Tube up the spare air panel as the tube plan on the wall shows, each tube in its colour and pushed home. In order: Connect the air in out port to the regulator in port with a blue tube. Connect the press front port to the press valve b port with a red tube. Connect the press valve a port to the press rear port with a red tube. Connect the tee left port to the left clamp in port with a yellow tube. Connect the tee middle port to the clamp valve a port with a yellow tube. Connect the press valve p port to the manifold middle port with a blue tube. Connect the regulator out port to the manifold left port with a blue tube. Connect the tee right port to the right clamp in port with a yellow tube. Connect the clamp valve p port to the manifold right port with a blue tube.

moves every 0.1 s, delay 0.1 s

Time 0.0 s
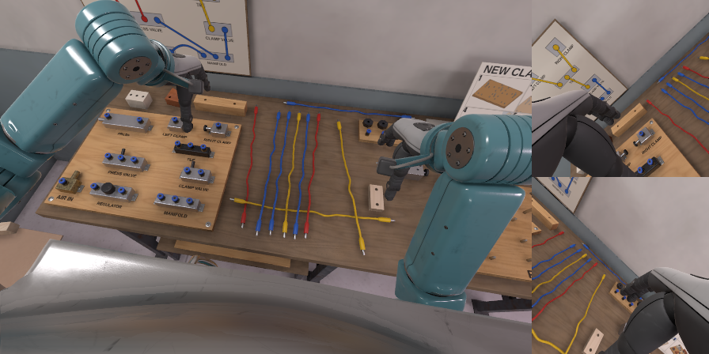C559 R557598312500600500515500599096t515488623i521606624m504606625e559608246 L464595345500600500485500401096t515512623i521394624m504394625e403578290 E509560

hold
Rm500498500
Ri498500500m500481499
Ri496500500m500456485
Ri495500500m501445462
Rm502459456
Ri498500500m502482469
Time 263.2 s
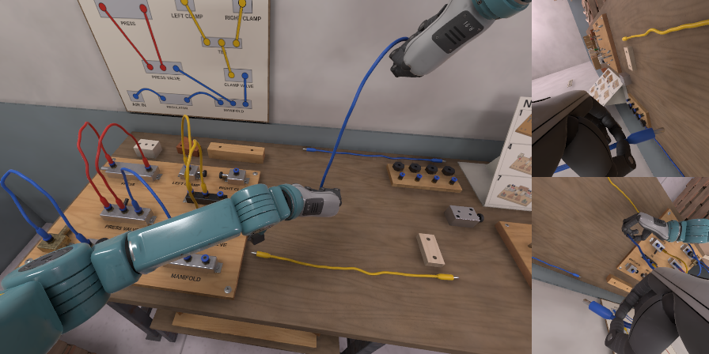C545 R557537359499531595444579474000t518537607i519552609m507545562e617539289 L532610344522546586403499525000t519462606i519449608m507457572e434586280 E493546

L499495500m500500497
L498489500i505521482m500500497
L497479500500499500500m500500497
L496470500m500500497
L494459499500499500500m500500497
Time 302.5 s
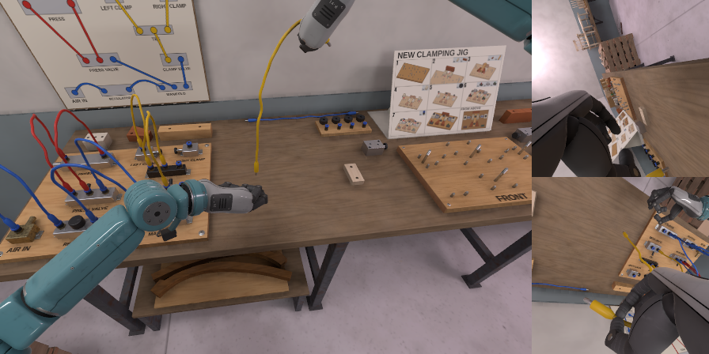C545 R523537385498530595444579474000t519538607i519552608m507545562e587525307 L490608345522547585403500526014t517473606i517433608m506456574e411596260 E493546

L503499525496500502500
L505499533495500503500
L506499537495499503500
L505499536496499503500
L504500527497500502500
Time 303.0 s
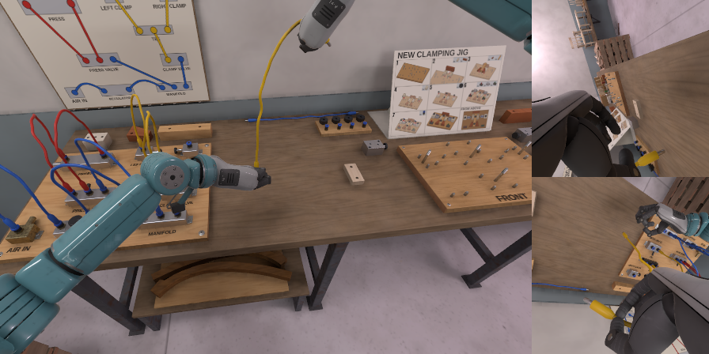C545 R523537385498530595444579474000t519538607i519552608m507545562e587525307 L492608360520554582403498525014t517473606i517433608m506456574e417591270 E493546

L503500517
hold
L500500502
hold
hold
hold
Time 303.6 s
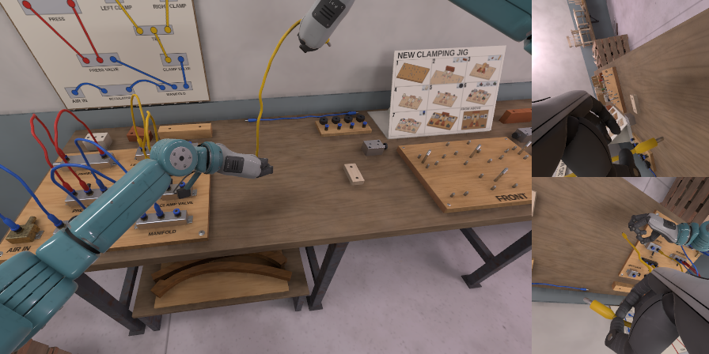C545 R523537385498530595444579474000t519538607i519552608m507545562e587525307 L493608366519556581403497525014t517473606i517433608m506456574e422587276 E493546

L500500500
hold
L500500501
hold
L500500501
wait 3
L501503504502500499500t500499500i500501500
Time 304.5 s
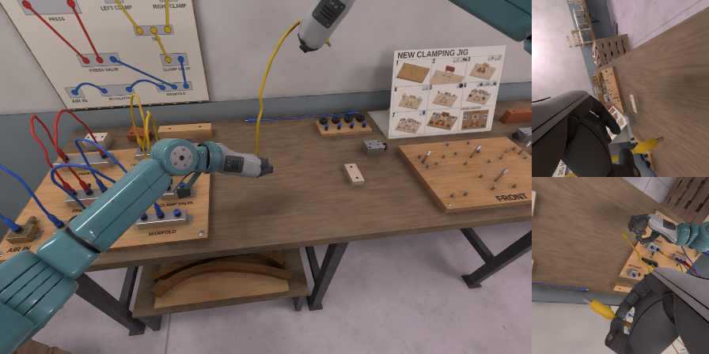C545 R523537385498530595444579474000t519538607i519552608m507545562e587525307 L493608366519556581403497525014t517473606i517433608m506456574e422586276 E493546

L502505510504500497500t500497500i500503500
L503507515505500496500t500497499i500503499
L503506516505500497500t501492497i502508496m500500497
L503504514504500498500t500497500i500503500m500500501
L503501510t500496498i501505498m500500499
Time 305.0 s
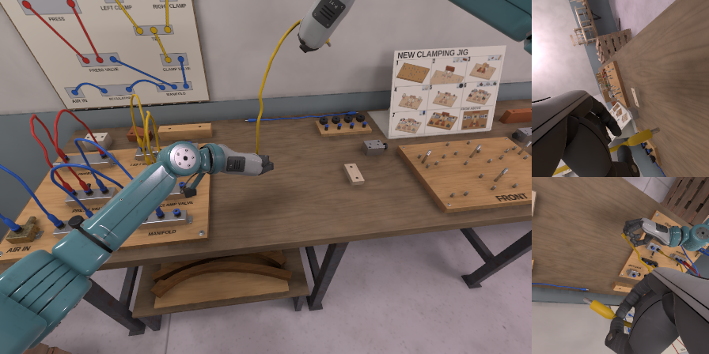C545 R523537385498530595444579474000t519538607i519552608m507545562e587525307 L494611372522549584403500526006t518468605i518438606m506457572e426587277 E493546

L502500505t500503502i500500502m500500502
Lt500499501i500504501
Lt500498501
Lt500496500i500505500
L500500500t500496500i501505500
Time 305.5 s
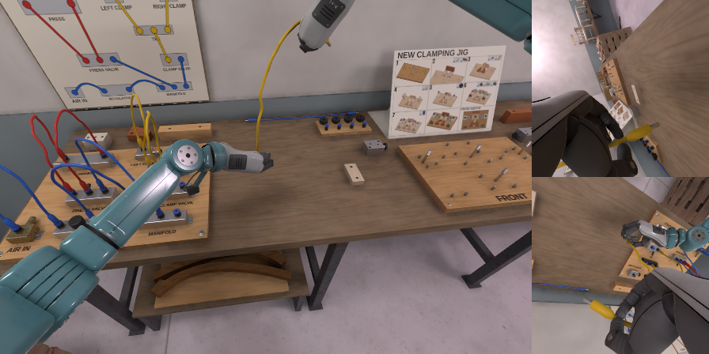C545 R523537385498530595444579474000t519538607i519552608m507545562e587525307 L494611374522548585403500526002t518466606i518442608m506457574e429586278 E493546

Lt500497500i501505500
Li501505500
Lt500497500i501505499
Li501506498
Lt500499499i500502498
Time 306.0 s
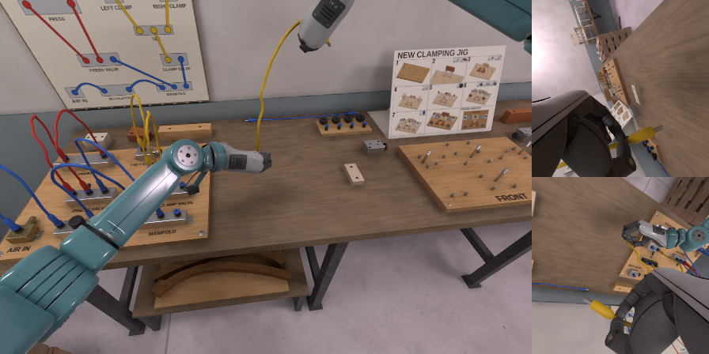C545 R523537385498530595444579474000t519538607i519552608m507545562e587525307 L494611374522548585403500525000t518464607i520447609m506457574e429586278 E493546

Lt501489493i502511492m500500498
Lt502480487i504519485m500500497
Lt503476483i505523481m500500497
L500499500m500500497
R498501497499500502500 L499495500i505522482m500500497
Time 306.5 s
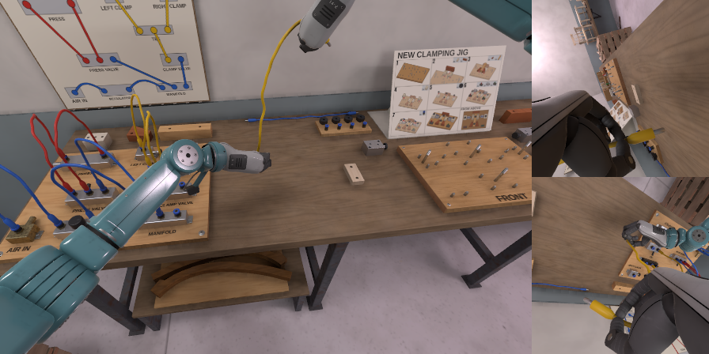C545 R523537385498530595444579474000t519538607i519552608m507545562e587525307 L494611374522548585403500525000t518462606i519448608m506457571e429586278 E493546

R496503492497500505500 L499489500m500500497
R494506484496500510500 L499479499500499500500m500500497
R491509478494500514500 L498469498m500500497
R487513470492499518500 L498457497500498500500m500500497
R485516465491499522500e522518492 L496449496500498500500m500500497
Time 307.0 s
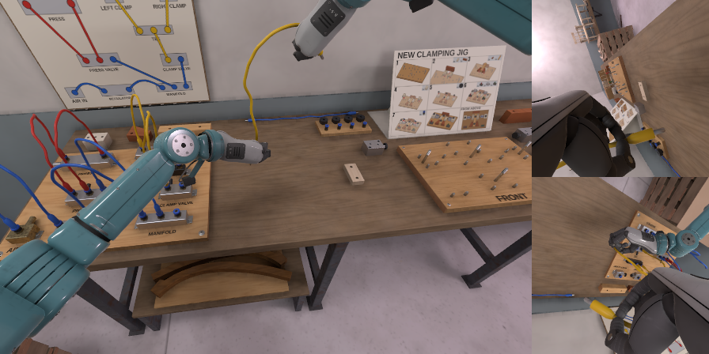C545 R518541376491538592430564467000t518538607i519552608m507545562e593530305 L493598374521548585403500524000t518462606i519448608m506456566e425583280 E493546

R484520462489500525500t501514492i503487491e527523488 L494446494500498500500m500500497
R484524462489499527500t501516490i503485489e527527486 L491449491500498500500m500499498
R485527465489499526500t502518488i504483487 L485455486500498500500
R488529470490499524500t502520487i504481486 L477463480500498500500m500499499
R490527477491499520500t503522485i505480484 L469471473501498500500
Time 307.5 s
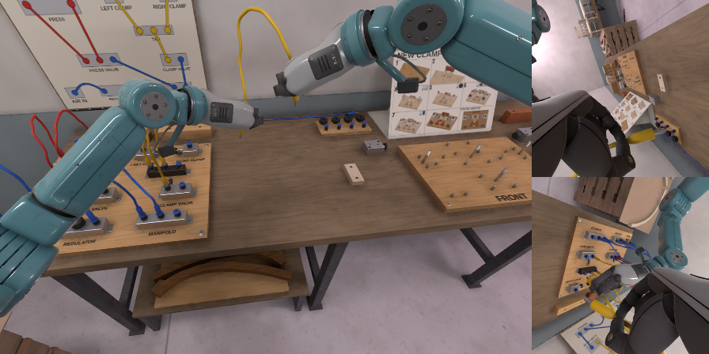C545 R510554357471547584411520459000t518538607i519552608m507545562e606544299 L487573367517548586402500520000t518462606i519448608m506455563e415575281 E493546

R493523483493499516500t503524483i505478482 L464479467501498500500
R495517488495499511500 L461484464
R497511493497500507500t503521486i505481485 L462487465500499500500
R498505497t502517489i504484488m500501498 L467490470499499500500
R500502499t501513492i503487492 L473493476499499500500
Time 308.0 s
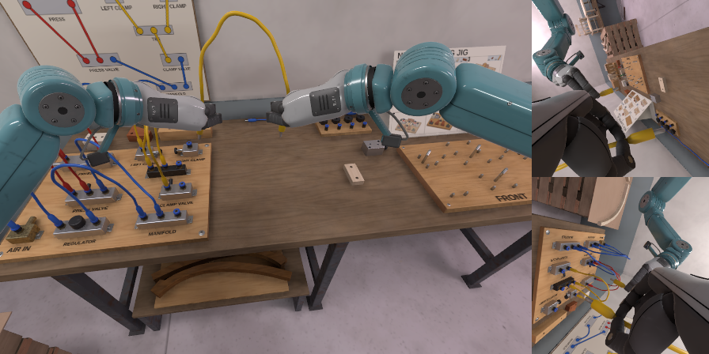C545 R508562351462547580410500457000t518538607i519552608m507545562e610551295 L470565351515547587401499517000t518462606i519448608m506455563e400575272 E493546

Rt501512493i503488493m500500499 L481495483500499500500
Rm500499501 L488496490
L495498495
hold
Rm500500501
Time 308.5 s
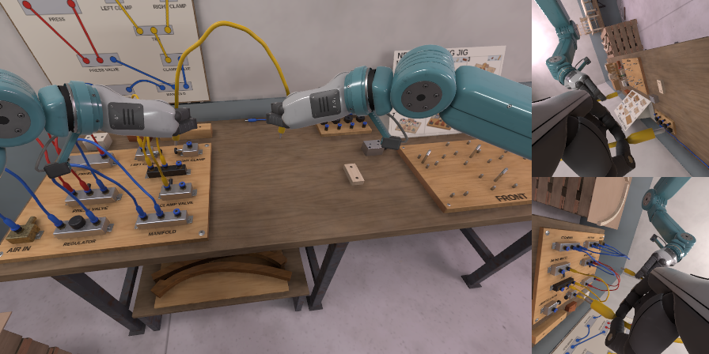C545 R508563351462547580410500457000t518538607i519552608m507545562e610551294 L462563344514547587401500516000t518462606i519448608m506455563e392574264 E493546

hold
hold
hold
hold
B501500501
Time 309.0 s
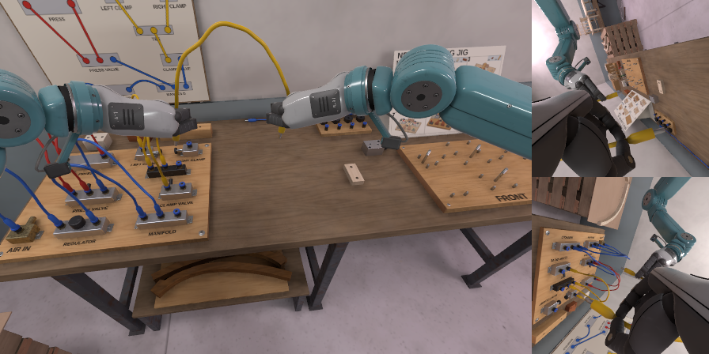C545 R508563351462547580410500457000t518538607i519552608m507545562e610551295 L462563345514547587401500516000t518462606i519448608m506455563e392574264 E493546

B504497508
B511492520
B519487535
B526483548
B531479559
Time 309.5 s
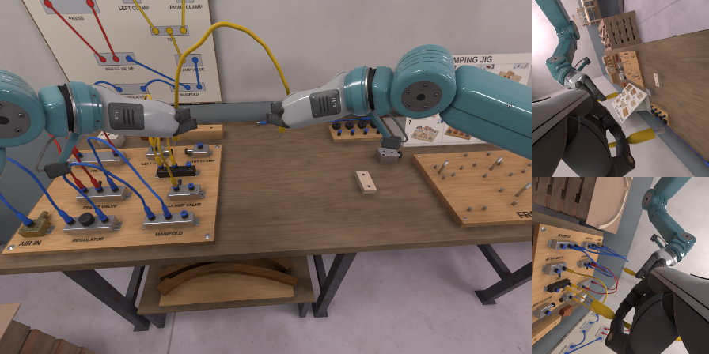C545 R508562351462547580410500457000t518538607i519552608m507545562e611551291 L462562345514547587401499516000t518462606i519448608m506455563e392574265 E493546

B535477566
B538476571
L500501501 B539475572
B538476571
B535478566
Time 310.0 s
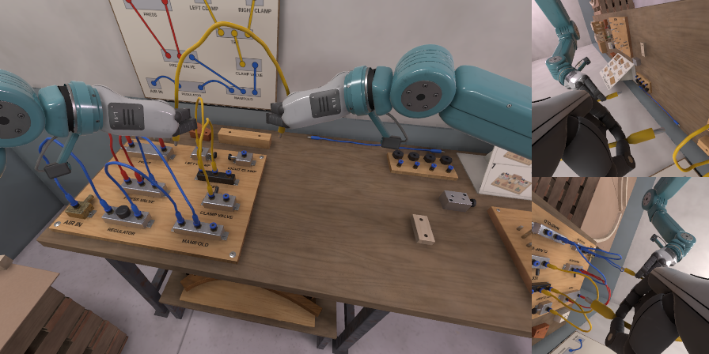C545 R508563351462547580410500457000t518538607i519552608m507545562e610551294 L462563345514547587401499516000t518462606i519448608m506455563e391574264 E493546

B531480558
B525483547
B518488535
B511493521
hold
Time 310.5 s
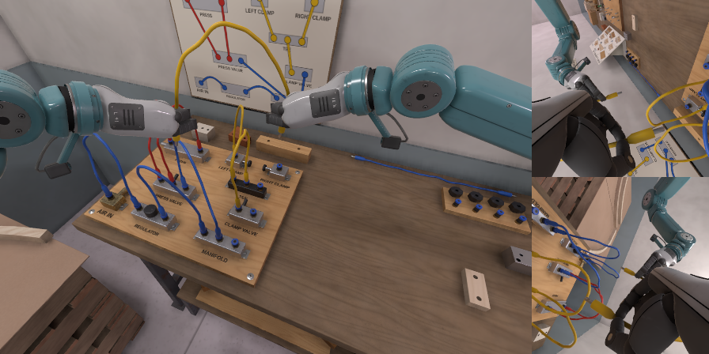C545 R508563351462547580410500457000t518538607i519552608m507545562e610551293 L462563345514547587401500516000t518462606i519448608m506455563e391574264 E493546

hold
hold
hold
hold
hold
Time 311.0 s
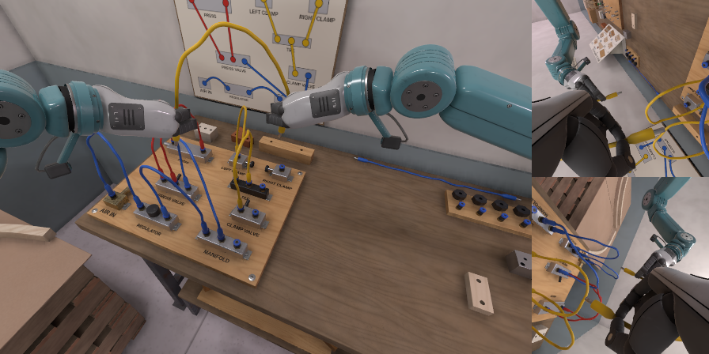C545 R508563351462547580410500457000t518538607i519552608m507545562e610551295 L462563345514547587401500516000t518462606i519448608m506455563e392574264 E493546

hold
R501501500 L501500500
R503505504 L504502500498497500500
R506510510500500499500 L509505500496494500500
R512519518501501498500 L518510501493488499500
R517527525502501497500 L527516502490483499500
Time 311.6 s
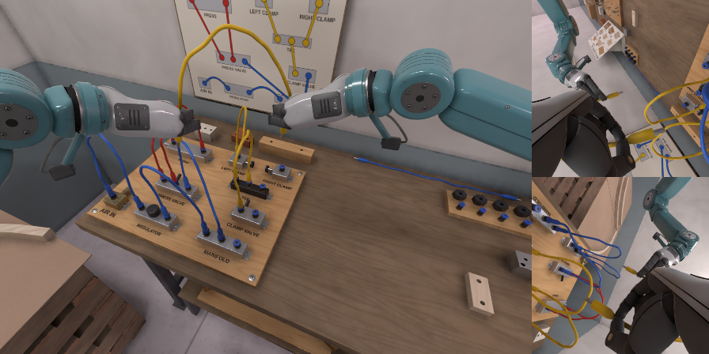C545 R509565353463547580410501457000t518538607i519552608m507545562e610552294 L464564345510549586401500512000t518462606i519448608m506455563e393575265 E493546

R523535532502501496500 L536521502488477499500
R526540537501501496500 L542524503488474499500
R527543539502501496500 L546527504492472499500
R526543539502501495500t501514492i503487491 L546530505496472500500t503477483
R526542538502501495500t501516490i503485489 L542533509502474500500
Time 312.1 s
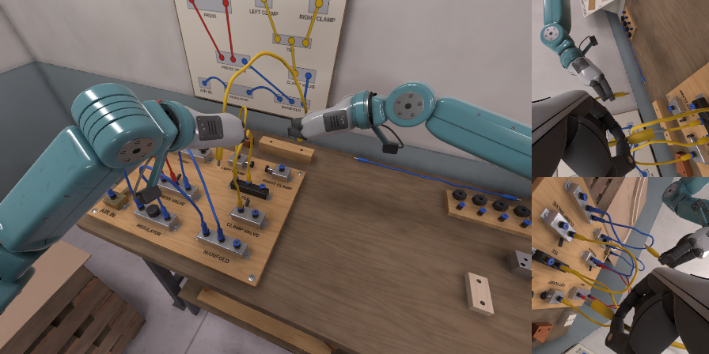C545 R520583370467547582409507459000t518538607i519552608m507545562e609559293 L481576346479565573404501472000t518462606i519448608m506455563e415580278 E493546

R526541538502501495500t502518488i504483487 L535535515507478501500
R524538535503501496500t502520486i504481485 L528539523513483500500
R520532530502501496500t503522484i505480483 L521542529517488500500
R514523521501501497500t503524482i505478481 L513545532518492500500
R509514513501501498500 L507546532516496499500
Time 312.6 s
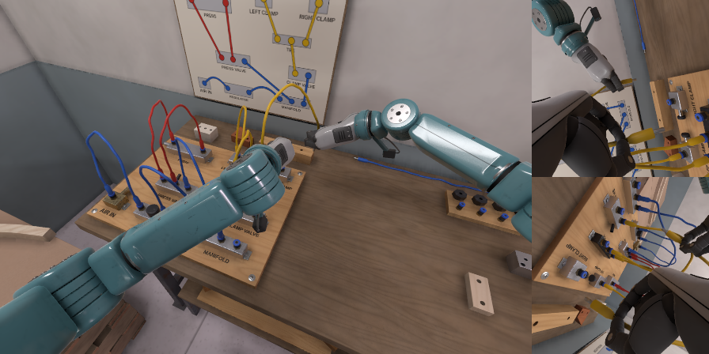C545 R533603389471547583410515460000t518538607i519552608m507545562e599569297 L497594355453554569421508439000t518462606i519448608m506455563e439589278 E493546

R505507506t503523484i505479483 L500543528511499499500
Rt502519488i504482487m500500499 L494538522506501500500e501501499
Rt501515491i503486490m500501498 L492528516503501500500e496494505
Rt501512493i503488492 L492519511e496495505
Rm499500500 L496509505
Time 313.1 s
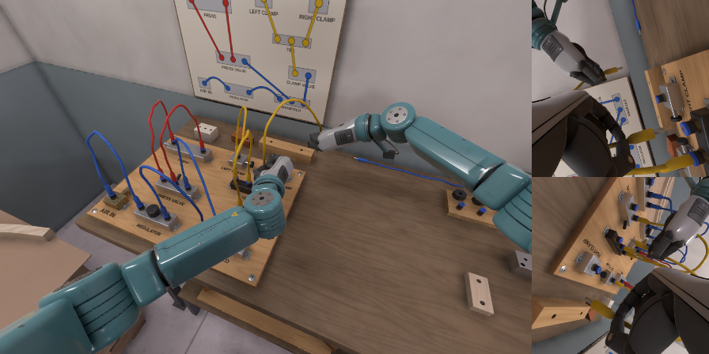C545 R535607392472547584410517461000t518538607i519552608m507545561e596570298 L498613369450541576423520439000t518462606i519448608m506455563e444591276 E493546

Rm500499501 L498504502
hold
Rm500500501 L499500500
hold
hold
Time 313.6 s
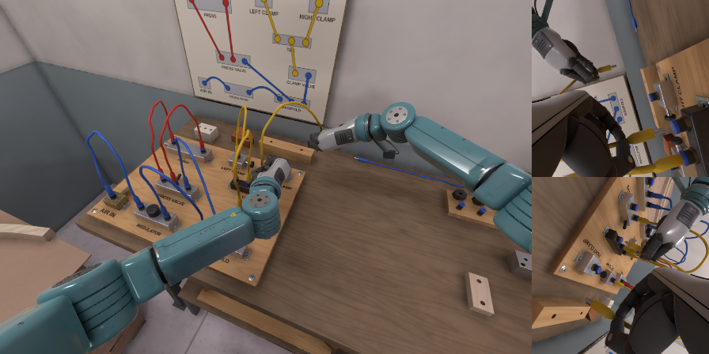C545 R535607392473547584410517461000t518538607i519552608m507545562e596570298 L496615370450541576423520439000t518462606i519448608m506455563e443591276 E493546

hold
L500500499
hold
hold
hold
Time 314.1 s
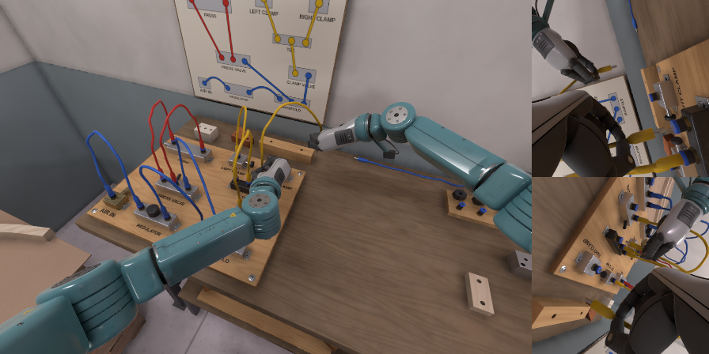C545 R535607392473547584410517461000t518538607i519552608m506545562e596570298 L497615370450541576423520439000t518462606i519448608m506455563e443591276 E493546

L500502501
L500505501
L500507501
L500507501
L500506500
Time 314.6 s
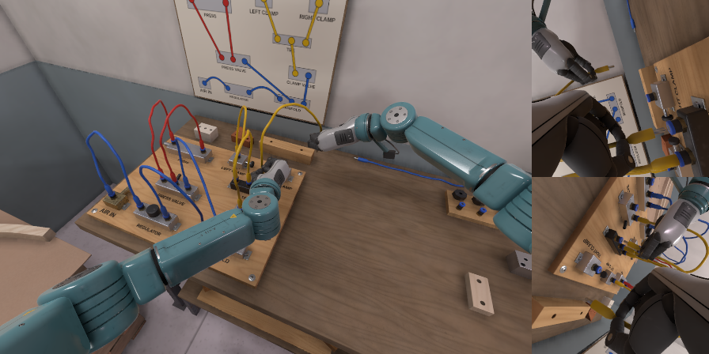C545 R535607392473547584410517461000t518538607i519552608m506545562e596570298 L496617370450541576423520439000t518462606i519448608m506455563e444591276 E493546

L501505500e500497502
L501503500
hold
hold
L499504498501500498500
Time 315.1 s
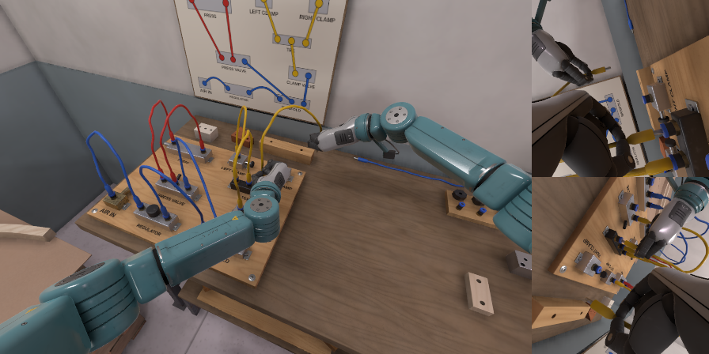C545 R535607392473547584410517461000t518538607i519552608m506545562e596570298 L497619370450541576423520439000t518462606i519448608m506455563e444591276 E493546

L500507495502499496500
L500507496502499497500
L500507498
L499508500
L498513499
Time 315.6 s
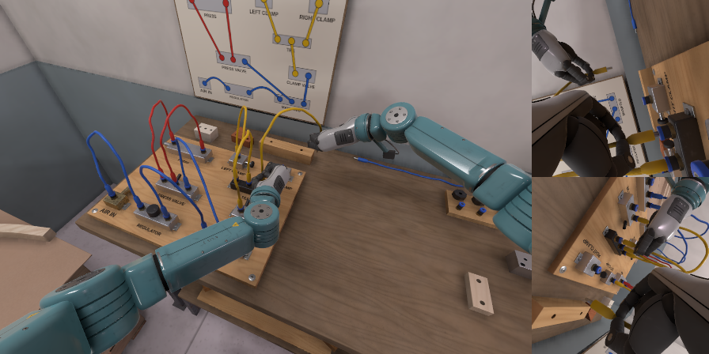C545 R535607392473547584410517461000t518538607i519552608m506545562e596570298 L497620369451541577424524439000t518462606i519448608m506455563e444592275 E493546

L498517498
L498519498e500501500
L498518499
hold
L497515499
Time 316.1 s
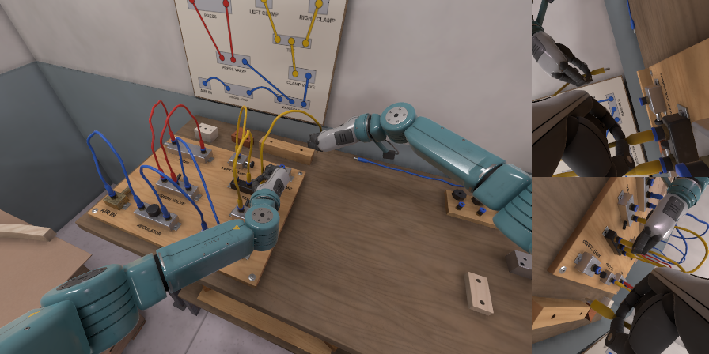C545 R535607393473547584410517461000t518538607i519552608m506545562e596570298 L497622369451540578424525440000t518461606i519448608m506455563e444592276 E493546

hold
hold
L499508499499500500500
L500501500500500500500
L500498500
L500497500
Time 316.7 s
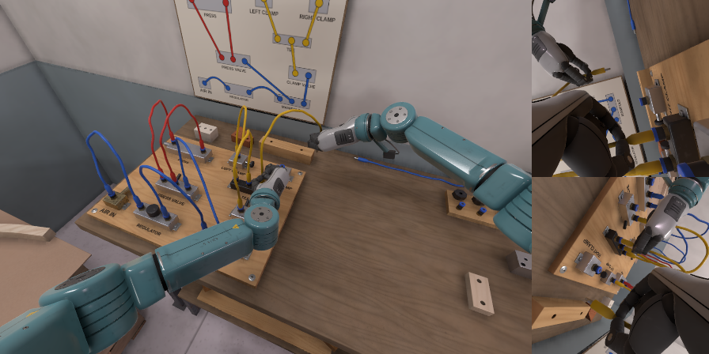C545 R535607392473547584410517461000t518538607i519552608m506545562e596570298 L497621369452541577424525440000t518462606i519448608m506455563e443592275 E493546

Lt503478485i505521483
Lt502482488i504518486
Lt503480486i505520484
Lt503478484i505522482
Lt503476483i505523481
Lt503479486i505520484m500500501
Lt501490493i502508492m500501505
Lt500503499i499493498m500501509
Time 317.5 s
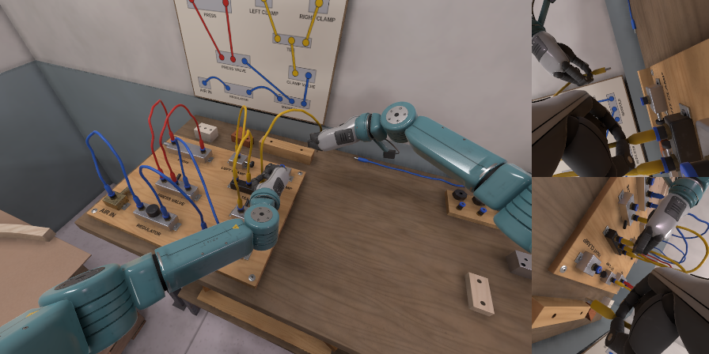C545 R535607392473547584410517461000t518538607i519552608m506545562e596570298 L497621369451540578424525440000t518462606i519448608m506455563e443592275 E493546

Lt500509502i499488500m500501509
Lt500511503i499487500
L500500499t500508501i499492501
Lt499502499i499498500m500500502
Lt500499499
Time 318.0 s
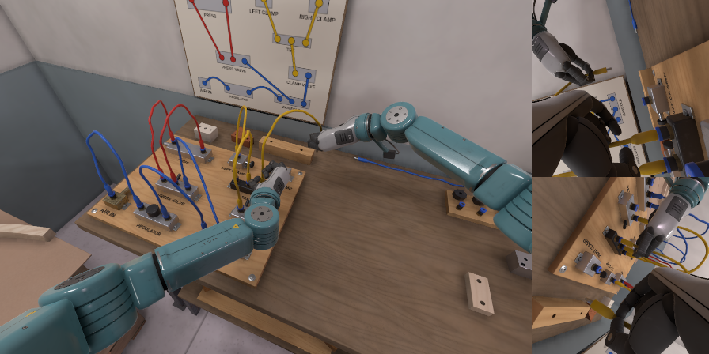C545 R535607392473547584410517461000t518538607i519552608m506545562e596570298 L497620369452540578424525440011t518472607i518435608m506457573e443592275 E493546

R498500499 L502500497i500501500
R494500499e500497501 L505498492
R486501498 L507493482t500495500i501505500
R476501497501500500500 L506485472
R466504496 L502475466i501505500
R460509495501500501500 L498464466i500504500e482501497
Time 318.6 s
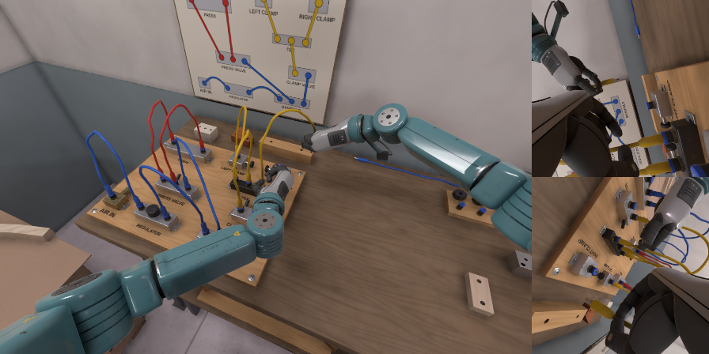C545 R530607391473546584409517461000t518538607i519552608m506545562e594570299 L499617362452540578424525440005t518468607i518439608m506457574e441594273 E493546

R462513495 L495454473t500499500e484495504
R468516496 L495446483499499501500t500498500e491489510
R477515497 L496441492496497501500t500500499i500502499e503483516
R486512498 L499437498491494501500t500495497i501506497m500500498e517475523
R493508499 L497441501485492502500t500501500i500501500m499500500e524468527
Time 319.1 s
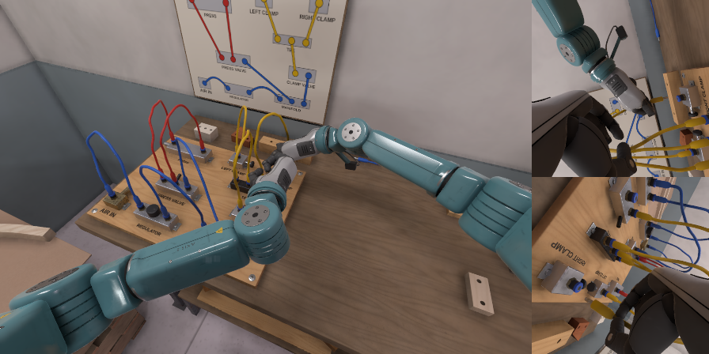C545 R512614389472545585409517461000t518538607i519552608m506545562e585574301 L497590350450543575426522437000t518465606i519443607m507457574e438588279 E493546

R498504500 L491449501480491503500t500500501i500498501e520455531
L477460499476491502500t500501501m500500501e504450529
L462472496474493500500e489459520
L449483494474497498500e468469512
L440490493477501496500e447470505
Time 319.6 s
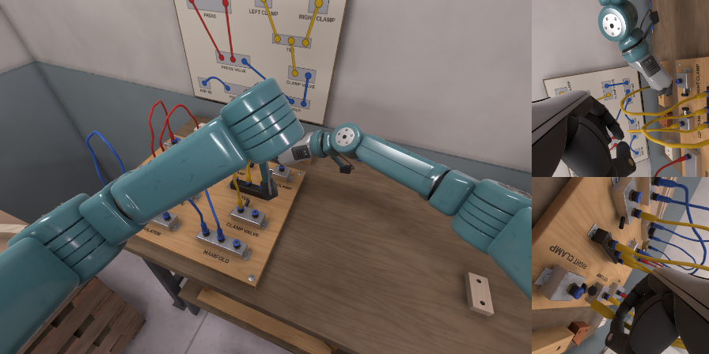C545 R510616389472545585409517461000t518538607i519552608m506545562e584575301 L488570348440564549434496425000t518464606i519443608m506457574e440570290 E493546

L435493492481506494500e435478495
L433494490485510492500e435492483
L433495489490515491500
L433496489495519491500
L433496488501522492500
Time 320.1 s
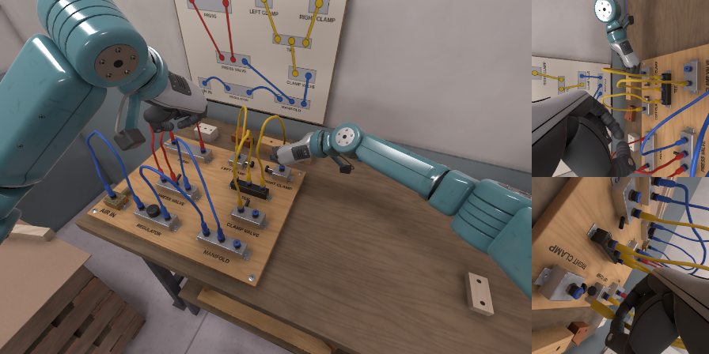C545 R511616389472545585409517461000t518538607i519552608m506545562e584575301 L456566342454582533423482438000t518464606i519442608m506457574e409563284 E493546

L434496487506524493500
L435497487511526494500
L438498487515527496500e462512444
L443498488517525498500e474510451
L451499491516523499500
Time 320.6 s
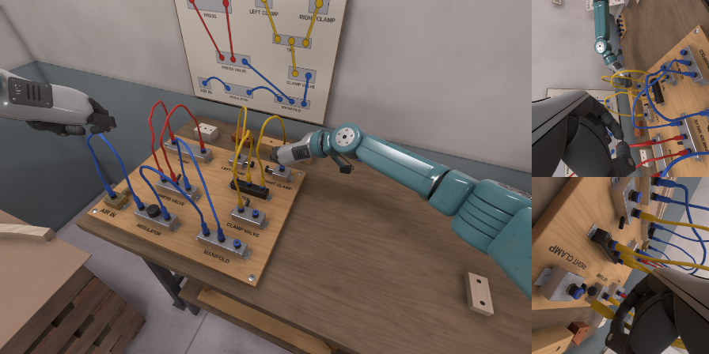C545 R511616389472545585409517461000t518538607i519552608m506545562e584575301 L423564336484580559403498477000t518464606i519442608m506457574e383569257 E493546

R500500500 L462499493514518500500
L475500495510512501500
L486500498506507501500
hold
L499500500
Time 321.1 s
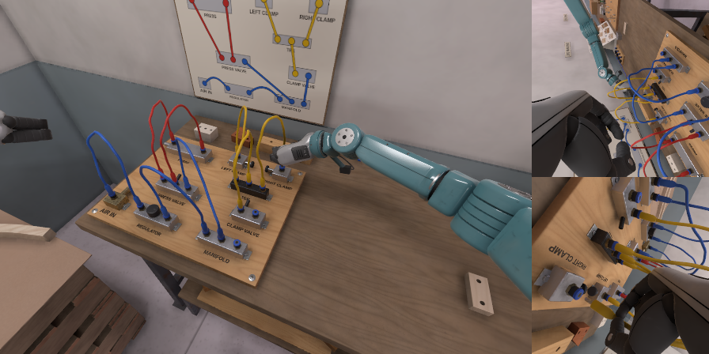C545 R510616389472545585409517461000t518538607i519552608m506545562e584575301 L406563333504564576400500506000t518464606i519442608m506457574e378571244 E493546

hold
hold
R500502500
R501504500
R501506499
R501507499
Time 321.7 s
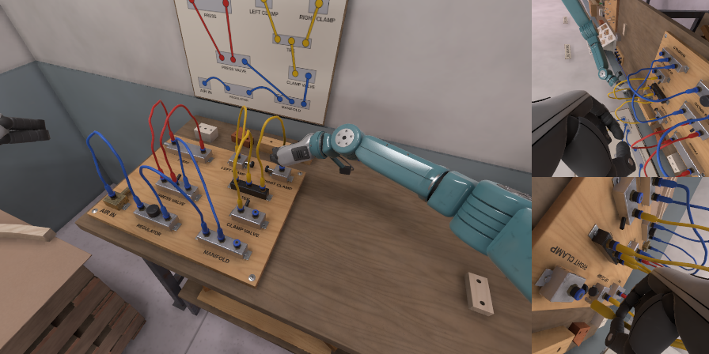C545 R511617389472545585409517461000t518538607i519552608m506545562e583576301 L406563333504565576400500506000t518464606i519442608m506457574e378571244 E493546

R500506500501500500500
R500505500
hold
hold
hold
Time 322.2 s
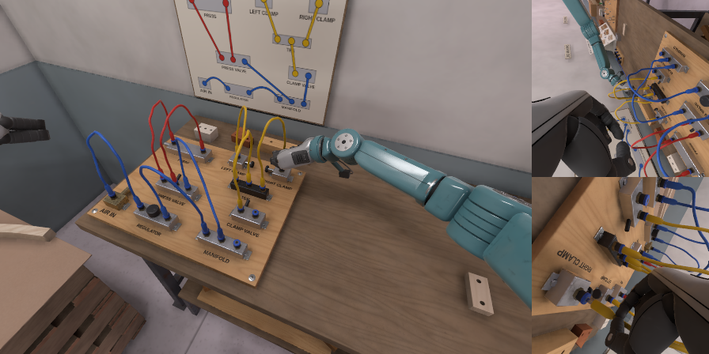C545 R511619389472545585409517461000t518538607i519552608m506545562e583577300 L406563333504565576400500506000t518464606i519442608m506457574e378571244 E493546

R500504500t501514492i503487491
R500507500499500500500t501516490i503485489
R500508500t502519488i504483487
R501508500t502521486i504481485
R501510499500500499500t503523484i505480483
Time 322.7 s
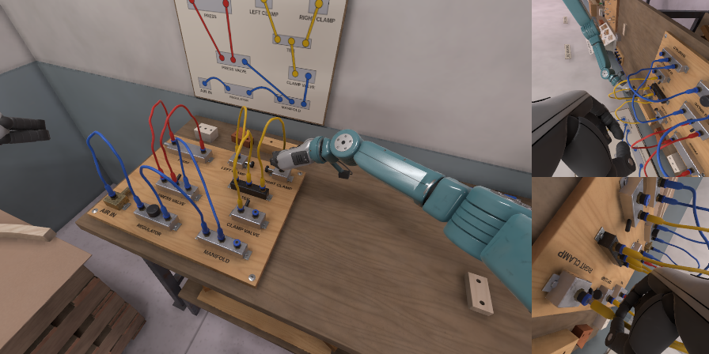C545 R511620389472545585409517461000t518538607i519552608m506545562e582578300 L406563333504564576400500506000t518464606i519442608m506457574e378571244 E493546

R502514498t503524482i505478481
R502519497i505478482
R503523497t503524483
R503522497
hold
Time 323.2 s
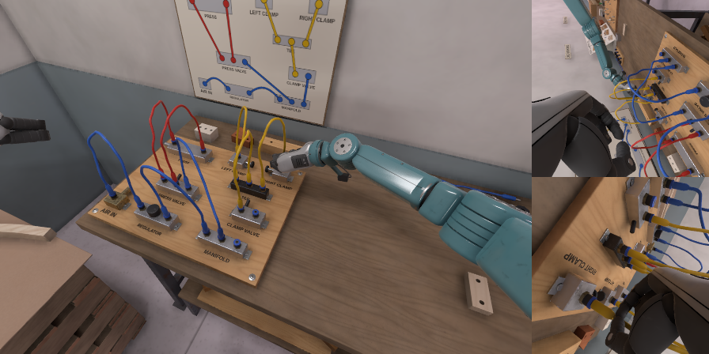C545 R511622390472544586409517462000t518538606i519552608m506545562e581579300 L406563333504564576400500506000t518464606i519442608m506457574e378572245 E493546

hold
R502509498499500499500
R500501500500500500500e505498500
R500498500501500501500e505497501
R500497500e503498500
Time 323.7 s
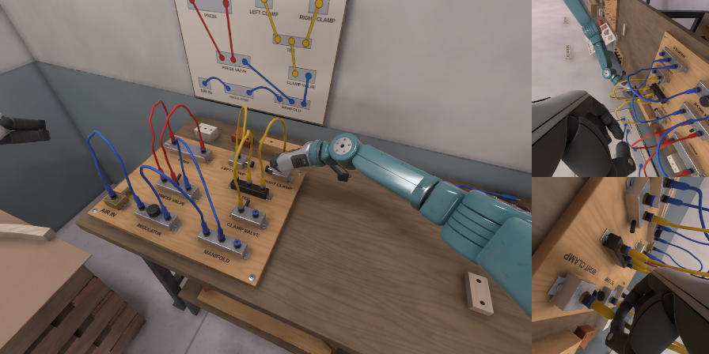C545 R511622389472544585409517462000t518538606i519552608m506545562e581578300 L406563333504565576400500506000t518464606i519442608m506457574e378571244 E493546

R500496500501500500500e501499499
Rt503522485i505480484
Rt503524482i505478481
hold
hold
Rt503522485i505480484m500499501
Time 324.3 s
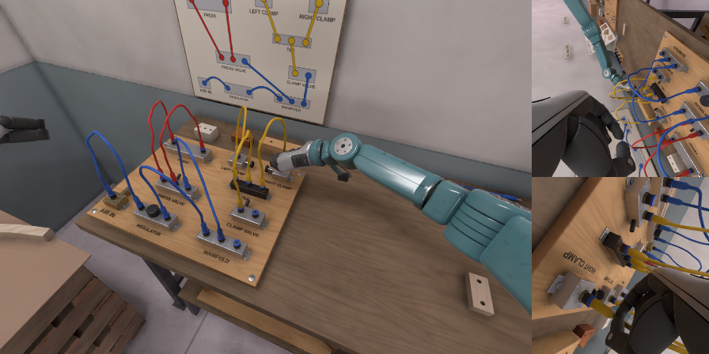C545 R511621389472543586409517462000t518538607i519552608m506545562e582578299 L406563333504565576400500506000t518464606i519442608m506457574e378571244 E493546

Rt501510492i502492492m500499505
Rt499496500i499507498m500500507
Rt499491500i498512499m500499510
Rt498489501i498513500
Rt499491500i499508501m500499504
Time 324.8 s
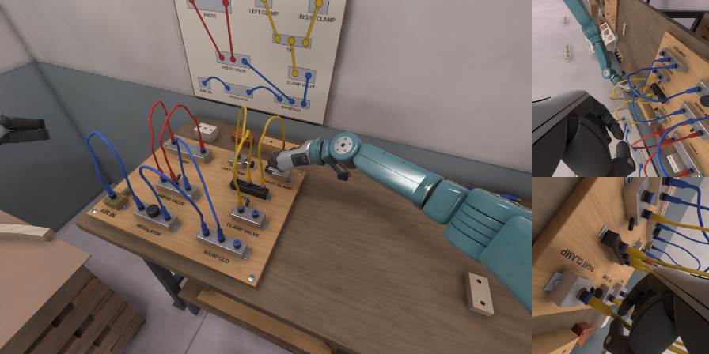C545 R510620389472543586409517462007t518531607i518563607m506543572e582578300 L406563333504564576400500506000t518464606i519442608m506457574e378571244 E493546

Rt500498500i500502501m500500502
hold
R502501496t500502500
R504499491
R510493485
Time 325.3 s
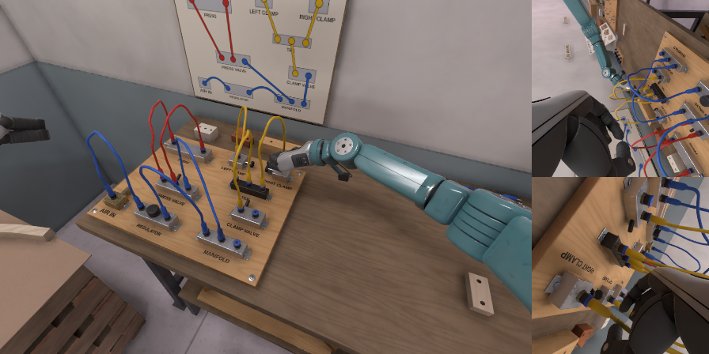C545 R511620387472543586409517462010t517529606i518565608m506543574e584578299 L406563333504565576400500506000t518464606i519442608m506457574e378571244 E493546

R516484479
R522474475499501500500
R527465475497501501500
R530459478495501502500e541470487
R532455481494501502500
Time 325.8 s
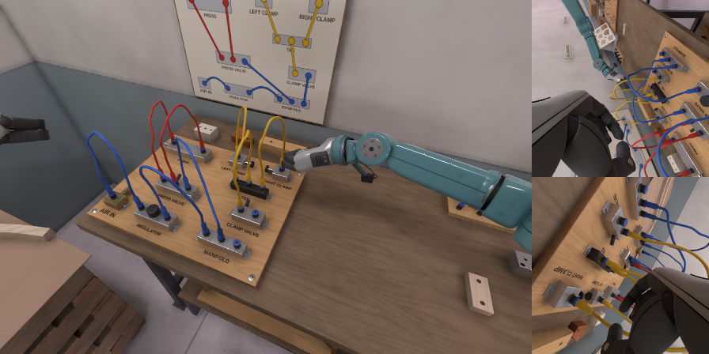C545 R523606376473546585408515463010t517529606i518565608m506543574e605567293 L406563333504564576400500506000t518464606i519442608m506457574e378571244 E493546

R533454482493501502500
R534454482493501502500
R536456482493501502500
R537457482493501502500
R538459481493501502500
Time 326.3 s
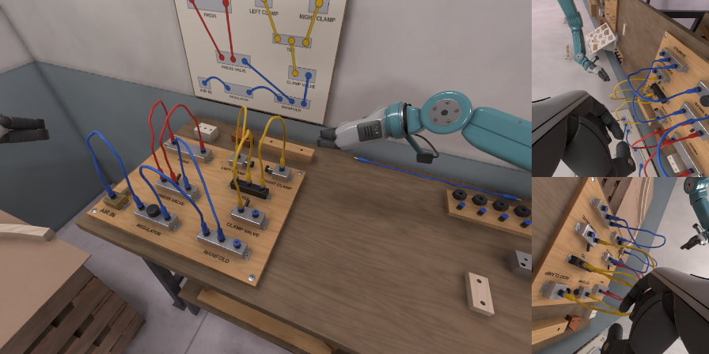C545 R540585367474554580407508464010t517529606i518565608m506543574e618557285 L406563333504564576400500506000t518464606i519442608m506457574e378571244 E493546

R540460480493502502500
R539463481493502502500
R534467483494501502500
R526474487495500501500
R518482492497500501500
